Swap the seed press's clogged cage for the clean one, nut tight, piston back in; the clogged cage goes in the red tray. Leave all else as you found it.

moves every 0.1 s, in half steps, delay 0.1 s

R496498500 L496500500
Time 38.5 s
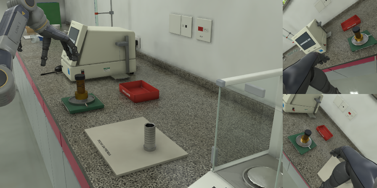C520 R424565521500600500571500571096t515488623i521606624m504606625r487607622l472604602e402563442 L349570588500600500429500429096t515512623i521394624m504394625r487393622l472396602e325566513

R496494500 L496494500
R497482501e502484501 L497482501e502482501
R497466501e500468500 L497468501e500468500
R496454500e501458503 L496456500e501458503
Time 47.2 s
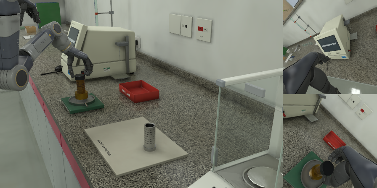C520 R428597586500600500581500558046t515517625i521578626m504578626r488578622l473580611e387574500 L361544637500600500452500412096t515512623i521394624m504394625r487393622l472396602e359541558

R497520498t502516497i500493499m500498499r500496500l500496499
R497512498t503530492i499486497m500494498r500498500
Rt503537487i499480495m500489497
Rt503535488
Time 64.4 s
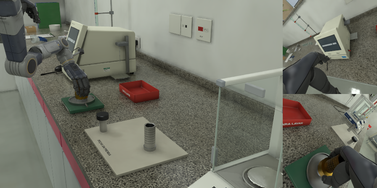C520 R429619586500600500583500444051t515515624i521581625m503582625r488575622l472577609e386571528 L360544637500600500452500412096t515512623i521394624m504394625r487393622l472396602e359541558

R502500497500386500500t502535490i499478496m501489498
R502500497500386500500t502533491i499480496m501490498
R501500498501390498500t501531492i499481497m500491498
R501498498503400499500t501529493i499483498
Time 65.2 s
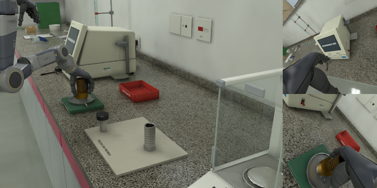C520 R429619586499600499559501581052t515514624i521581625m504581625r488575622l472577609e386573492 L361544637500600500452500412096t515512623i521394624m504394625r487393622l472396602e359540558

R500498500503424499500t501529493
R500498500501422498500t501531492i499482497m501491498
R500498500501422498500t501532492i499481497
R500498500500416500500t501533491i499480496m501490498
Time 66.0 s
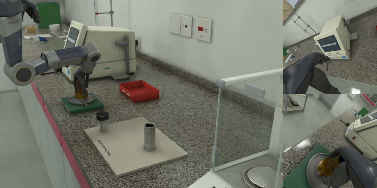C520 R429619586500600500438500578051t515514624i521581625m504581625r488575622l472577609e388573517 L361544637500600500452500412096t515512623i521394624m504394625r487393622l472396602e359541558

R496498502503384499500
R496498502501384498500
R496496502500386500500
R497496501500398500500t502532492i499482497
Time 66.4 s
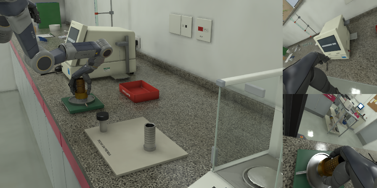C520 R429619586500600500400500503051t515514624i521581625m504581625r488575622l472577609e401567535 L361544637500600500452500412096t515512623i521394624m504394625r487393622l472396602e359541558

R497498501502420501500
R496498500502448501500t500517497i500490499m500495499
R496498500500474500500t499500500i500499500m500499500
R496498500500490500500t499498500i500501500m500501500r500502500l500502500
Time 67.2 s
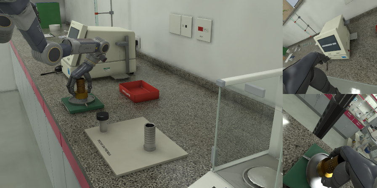C520 R429619586500600500412500452060t515510624i521585625m504585625r488579622l472581609e407562542 L361544637500600500452500412096t515512623i521394624m504394625r487393622l472396602e359541558

R498498499500510500500t500498500
R499498497500528500500t500501500
R498498496500556500500
R497498498500588500500t500501500
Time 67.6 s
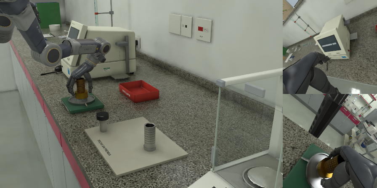C520 R429619586500600500406500466065t515507624i521586625m504586625r488586622l472589609e407562541 L361544637500600500452500412096t515512623i521394624m504394625r487393622l472396602e359541558

R497500498500608500500t500501500
R498500499500614500500e444534451
R498498499498614499500
R497498498498614499500
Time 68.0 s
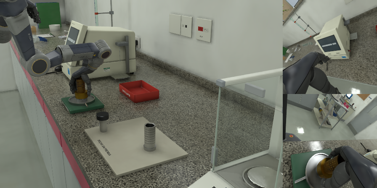C520 R429619586500600500411500546064t515507624i521586625m504586625r488586622l472589609e398569531 L361544637500600500452500412096t515512623i521394624m504394625r487393622l472396602e359541558

R497500498500612500500
R499500497500606500500
R498498499501600498500
R496500500501588498500
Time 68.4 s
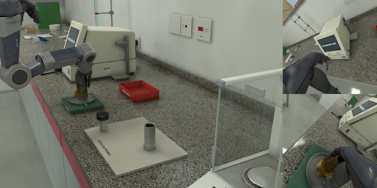C520 R429619586500600499475501597064t515507624i521586625m504586625r488586622l472589609e386574511 L361544637500600500452500412096t515512623i521394624m504394625r487393622l472396602e359541558

R494500501500578500500
R496500502500576500500
R497500501501574498500
R496500500500574500500
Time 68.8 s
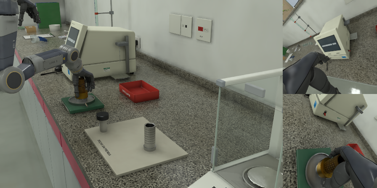C520 R429619586500600499535501594064t515507624i521586625m504586625r488586622l472589609e385574494 L361544637500600500452500412096t515512623i521394624m504394625r487393622l472396602e359541558

R496500500502576501500
R497498501500580500500
R498500499500584500500
R498500499500592500500
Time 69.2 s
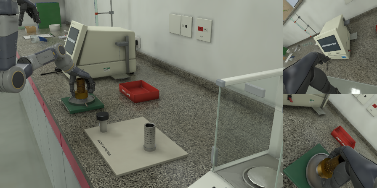C520 R429619586499600500581501558064t515507624i521586625m504586625r488586622l472589609e387574493 L361544637500600500452500412096t515512623i521394624m504394625r487393622l472396602e359541558

R498500499500604500500
R500498500498612499500
R500498500498616499500
R498498499500616500500
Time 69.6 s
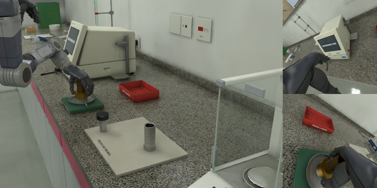C520 R429619586500600501598500482064t515507624i521586625m504586625r488586622l472589609e387575510 L361544637500600500452500412096t515512623i521394624m504394625r487393622l472396602e359541558

R497498498499614502500
R498498496499616502500
R498498496499616502500
R497498498499598502500t500509500i500491500m500492500r500492500l500492500
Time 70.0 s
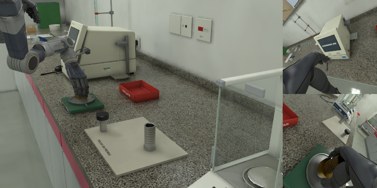C520 R429619586500600500548500412064t515507624i521586625m504586625r488586622l472589609e386568535 L360544637500600500452500412096t515512623i521394624m504394625r487393622l472396602e359541558

R498498499500570500500t500505500i499497500m500499500r500494500l500494500
R499498497500530500500t501517499i499491500m500496500r500494500l500495500
R498498496500486500500t503529494i499485498m500493498
R498500496500446500500t504539490i499479497m500490498
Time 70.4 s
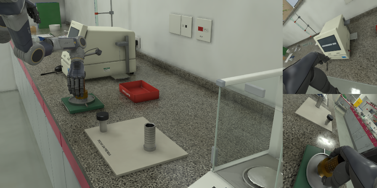C520 R429619586500600500510500400054t515513624i521582625m504582625r488580622l472582609e388562547 L361544637500600500452500412096t515512623i521394624m504394625r487393622l472396602e359541558

R499500497500412500500
R500498496500392500500t503539488i500475495m501488498r500496499l500496500
R500500496500386500500
R502500497500386500500r500497500
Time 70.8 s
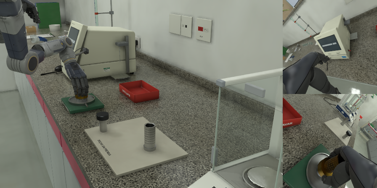C520 R429619586500600500570500429051t515515624i521582625m503581625r488577622l472579610e386569534 L360544637500600500452500412096t515512623i521394624m504394625r487393622l472396602e359541558

R502500497502384501500t502537489i499477496
R502500497502384501500t502535490i499478496m501489498
R501500498501386498500t502533491i499480497m500490498
R501500498501392498500t501531492i500481497m500491498
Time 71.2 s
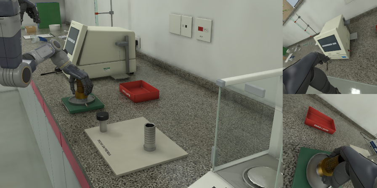C520 R428619586499600500600501507051t515515624i521581625m504581625r488575622l472577610e387575509 L360544637500600500452500412096t515512623i521394624m504394625r487393622l472396602e359541558

R501500498503402499500t501529493i500482498m500492499
R501500498503410499500t501528494i500483498
R500500500501416498500t501527494
R500500500500420500500e499496487
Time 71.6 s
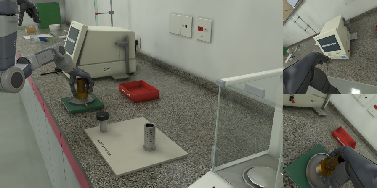C520 R429619586500600500570500572052t515514624i521581625m503581625r488575622l472577610e386574493 L361544637500600500452500412096t515512623i521394624m504394625r487393622l472396602e359541559

R500500500502422501500
R500500500503422499500t501529493i499482497
R500500500501424498500t501531493
R499500502500424500500
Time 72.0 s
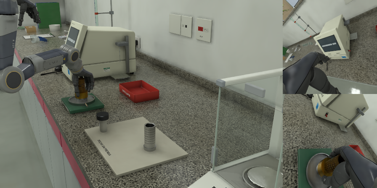C520 R429619586500600500518500598051t515515624i521581625m503581625r488575622l472577610e385574494 L361544637500600500452500412096t515512623i521394624m504394625r487393622l472396602e359540558

R499500502500414500500t501532492i500481497m501491498
R499500502500404500500
R499500502502398501500
R496500502502390501500
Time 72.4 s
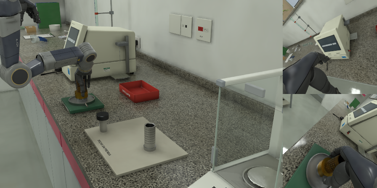C520 R429619586500600500453500589051t515514624i522581625m504581625r488575622l472577610e386574512 L361544637500600500452500412096t515512623i521394624m504394625r487393622l472396602e359540558

R496498502500386500500
R496498502500384500500
R494498501500384500500
R496498500500386500500
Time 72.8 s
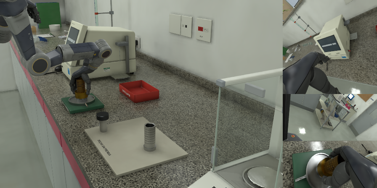C520 R429619586500600500403500523051t515514624i522581625m504580625r488575622l472577610e398568532 L361544637500600500452500412096t515512623i521394624m504394625r487393622l472396602e359541558

R496498500500400500500
R496498500500424500500t502531493i499482498m500492499
R496498500500452500500t501515498i499491499m500496499e523488512
R497498498500476500500t500499500i500500499m500499500
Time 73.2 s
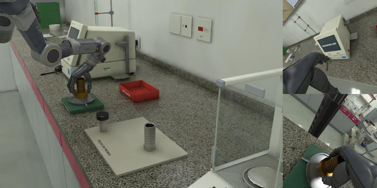C520 R429618586500600500409500458052t515514624i522581626m504581625r488575622l472577610e407562541 L361544637500600500452500412096t515512623i521394624m504394625r487393622l472396602e359541558

R497500498500490500500t499498500i500501500m500501500r500502500l500502500
Rt499498500i500503500m500503500r500504500l500504500
Rt500497500i500504501m500504500r500505500l500505500
Rt500493500i500505500m500506500r500510500l500508500
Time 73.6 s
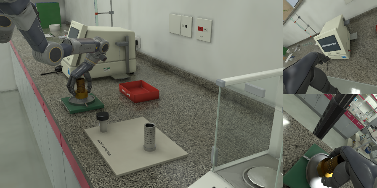C520 R429619586500600500413500452057t515511624i522584625m504583625r488578622l472580610e408562541 L361544637500600500452500412096t515512623i521394624m504394625r487393622l472396602e359541558

Rt500495500i500501500m500502500l500507500
R498498499500512500500t500498500
R497498498500532500500t500501500i499499500
R497498498500560500500t500502500
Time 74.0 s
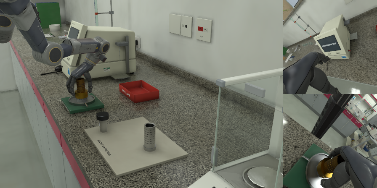C520 R429619586500600500409500458065t515506624i522586625m504586625r488586622l472588610e408562541 L361544637500600500452500412096t515512623i521394624m504394625r487393622l472396602e359541558

R498498499501592498500
R498498499501610498500
R498498496500614500500
R498500496500612500500
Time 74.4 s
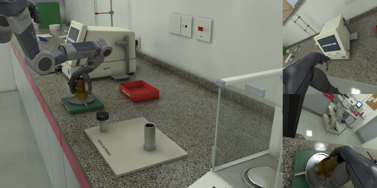C520 R429618586500600500404500528063t515507624i521586625m504586625r488587622l472588610e402568533 L361544637500600500452500412096t515512623i521394624m504394625r487393622l472396602e359541558

R497500498500612500500
R498500499500612500500
R498500499500610500500
R496498500500602500500
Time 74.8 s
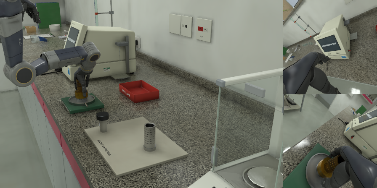C520 R429619586500600499459501591063t515508624i521586625m504586625r488587622l472588610e389574515 L361544637500600500452500412096t515512623i521394624m504394625r487393622l472396602e359541558

R496498500501590498500
R497500501501582498500
R497500501500576500500
R494500501502574501500
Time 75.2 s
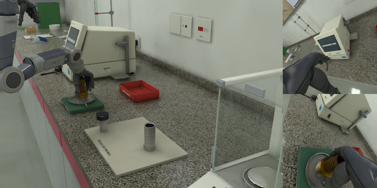C520 R429618586500600499526501597063t515508624i521586625m504586625r488587622l472588610e385574496 L361544637500600500452500412096t515512623i521394624m504394625r487393622l472396602e359541558

R494500501500574500500
R496500500500576500500
R500498500501582498500
R500500500500586500500
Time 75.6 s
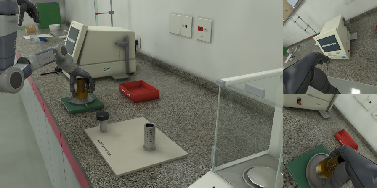C520 R429619586500600500574500567063t515508624i521586625m504586625r488587622l472588610e386574492 L361544637500600500452500412096t515512623i521394624m504394625r487393622l472396602e359541558

R500500500500596500500
R498498499498608499500
R498498499498614499500
R498498499500616500500
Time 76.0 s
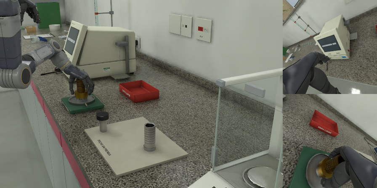C520 R429618586500600500600500497063t515508624i521586625m504586625r488587622l472588610e388575506 L361544637500600500452500412096t515512623i521394624m504394625r487393622l472396602e359541558

R498498499499616502500
R499498497499616502500
R498500496499614502500
R497500498499612502500t500502500i500498500m500498500r500498500
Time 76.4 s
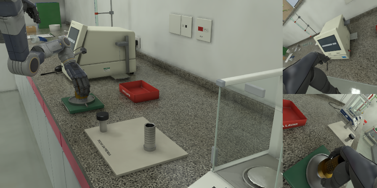C520 R429618586500600501561500421063t515508624i521586625m504586625r488587622l472588610e388570530 L361544637500600500452500412096t515512623i521394624m504394625r487393622l472396602e359541558

R497498498500590500500t500511500i500489500m500489500r500489500l501491500
R497496498500560500500t500507500i500496500m500498500r500494500l501494500
R499498497500518500500t501519497i500491499m500496499r500496500l500496499
R498498499500476500500t503533493i499484498m500494498
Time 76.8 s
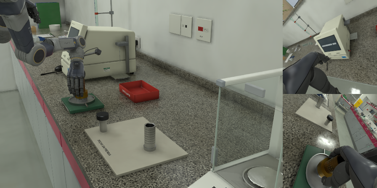C520 R429618586500600500507500400054t515512625i521582626m504582625r488579622l473581610e390563545 L361544637500600500452500412096t515512623i521394624m504394625r487393622l472396602e359541558

R499498497500436500500t504538490i499480497m500490498
R500498496500406500500t504539489i499476496m501487498r500499500l500499500
R500498496500392500500t503539488i500475495m501486497r500495500l500495500
R500498496502388501500
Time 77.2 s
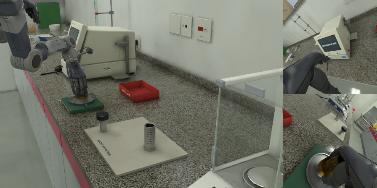C520 R429618586500600500557500418051t515515624i520582625m504581625r488578622l472580609e388567537 L360544637500600500452500412096t515512623i521394624m504394625r487393622l472396602e359541558

R502498497502388501500t503537489i500476496m501487498l500497500
R501500498501388498500t503535490i499478496m500488498
R501500498501388498500t503533491i499480497m500490498
R501500498500388500500t502530493i499482497m500491498
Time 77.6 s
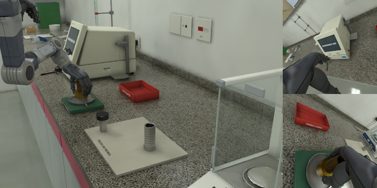C520 R429618586500600500599500489051t515515625i521581625m504580625r488574622l472576609e388574514 L360544637500600500452500412096t515512623i521394624m504394625r487393622l472396602e359541558

R501498498500394500500t502528494i500483498
R500498500503402499500t501527495i500484498m501492499
R500498500503410499500t501526495
R500498500503416499500i499485498
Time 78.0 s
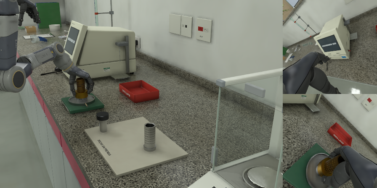C520 R429618586500600499579501562051t515514625i521581625m504580625r488574622l472576609e386574496 L361544637500600500452500412096t515512623i521394624m504394625r487393622l472396602e359541558

R500498500503422499500
R498498499500424500500t502530493i499483497m500492498
R500498500500424500500t502532492i500482497m500491498
R500498500500422500500t502534491i500481497m500490498
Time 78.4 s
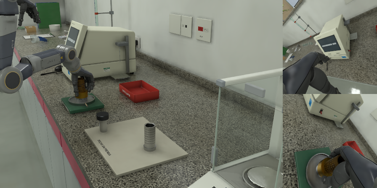C520 R429618586500600499530501595051t515514625i521581625m504580625r488574622l472576609e384574493 L361544637500600500452500412096t515512623i521394624m504394625r487393622l472396602e359541559

R498498499500416500500t502535491
R497498501500406500500i499480497m501490498
R497498501502398501500t502533492i499481497e531494604
R497498501502392501500t501532492m501491498
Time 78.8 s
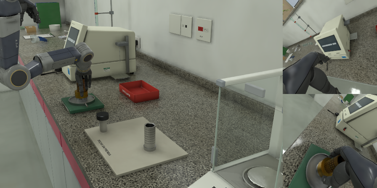C520 R429618586500600500464500593051t516514625i521581626m504580625r488574622l472576609e387575507 L361544637500600500452500412096t515512623i521394624m504394625r487393622l472396602e359541558

R496496502500390500500t501530493i499482497
R497496501498388499500
R496494500498396499500
R497490498498414499500
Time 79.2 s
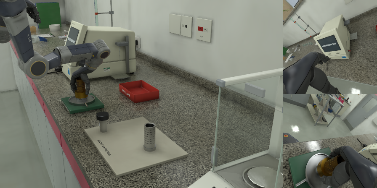C520 R429618586500600501407500537051t516514625i521581625m504580625r488574622l472576609e398570528 L361544637500600500452500412096t515512623i521394624m504394625r487393622l472396602e359541558

R497490498497442501500t501529493i499483497
R497492498497472501500
hold
hold
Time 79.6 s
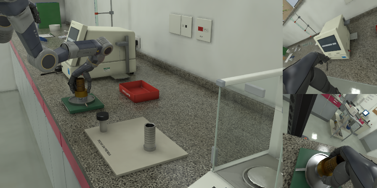C520 R429617586500600500400500502051t515514624i521581625m504580625r488574622l472576609e404566535 L361544637500600500452500412096t515512623i521394624m504394625r487393622l472396602e359541558

hold
R497482498
R497466501500504500500
R498446499501516498500e505502492
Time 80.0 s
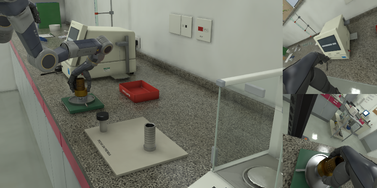C520 R429615586500600500400500502051t515514624i521581625m504580625r488574622l472576609e404566535 L361544637500600500452500412096t515512623i521394624m504394625r487393622l472396602e359541558

R499428497501528498500e526508466
R498418496500538500500e535508456
R497414498499548502500e522506464
R497424498499554502500e503508476
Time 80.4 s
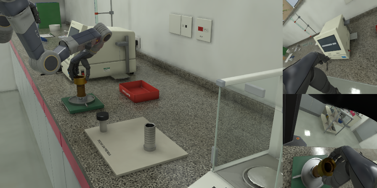C520 R429599586500600500403500526051t515515624i521581625m504580625r488574622l472576609e408568529 L361544637500600500452500412096t515512623i521394624m504394625r487393622l472396602e359541558

R497444498500556500500
R503470492500558500500
R511492479500558500500
R526504458500556500500
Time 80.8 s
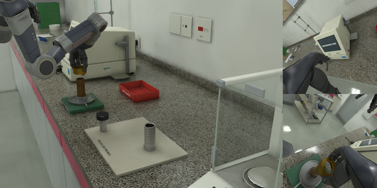C520 R430589585500600500423500564051t515515624i521581625m504580625r488574622l472576609e406570523 L361544637500600500452500412096t515512623i521394624m504394625r487393622l472396602e359541558

R543508435500556500500
R553508422500556500500
R556508417500556500500
R559508417500556500500
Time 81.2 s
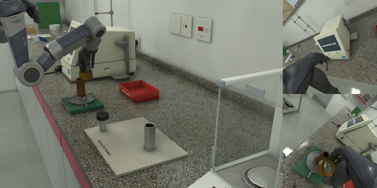C520 R440591570500600501458499591051t515515624i521581625m504580625r488574622l472576609e398574513 L361544637500600500452500412096t515512623i521394624m504394625r487393622l472396602e359541558

R557506416498556499500
R556506417498556499500
R556506417500556500500
R557506416500556500500
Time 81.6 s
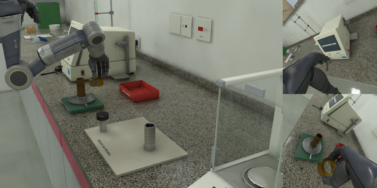C520 R454593552500600501501499600051t515515624i521581625m504580625r488574622l472576609e391574508 L361544637500600500452500412096t515512623i521394624m504394625r487393622l472396602e359541558

R557506416498556499500
R557506416498556499500
R557506416498556499500
R556506417500556500500
